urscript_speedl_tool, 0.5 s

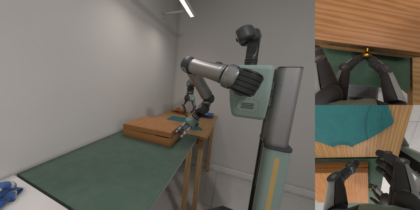R 288 252 1321, 0 100 0, 92 0 -39, 40, tips 0 -29 145, 23 28 147, 0 28 146, -23 28 147. L 195 363 1079, -55 80 24, 39 0 92, 0, tips 0 2 148, 23 -103 129, 0 -11 148, -23 -104 128. Base. Camera 437, 1 16 99, 100 -5 0

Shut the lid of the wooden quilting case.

speedl(in_tool([0.000, 0.000, 0.000, 0.00, 0.00, 0.00]), a=5) # right
rq_move(175) # right
set_thumb([0.000, 0.000, 0.000]) # right
set_index([0.000, 0.000, 0.000]) # right
set_middle([0.000, 0.000, 0.000]) # right
set_ring([0.000, 0.000, 0.000]) # right
speedl(in_tool([-0.010, 0.000, 0.010, 0.00, -0.04, 0.01]), a=5) # left
rq_move(255) # left
set_thumb([0.000, 0.000, 0.000]) # left
set_index([0.000, 0.000, 0.000]) # left
set_middle([0.000, 0.000, 0.000]) # left
set_ring([0.000, 0.000, 0.000]) # left
set_base([0.000, 0.000, 0.000])
